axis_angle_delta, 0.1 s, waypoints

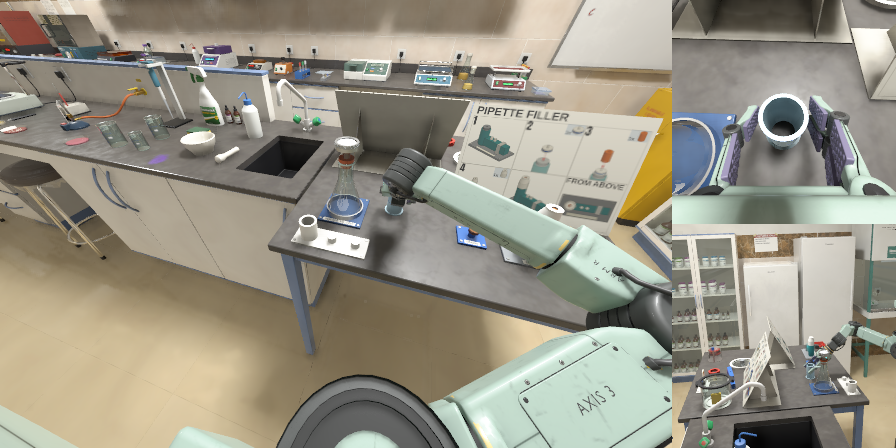R 810 17 60, 72 2 -69, 3 -100 0, 62. Base. Camera 235 25 447, 70 22 -68, 30 -95 0

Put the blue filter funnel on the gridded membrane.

position: 0.2 0.0 -0.2; rotation: -0.37 -0.63 0.68 0.2
base: 0.0 0.0 0.0
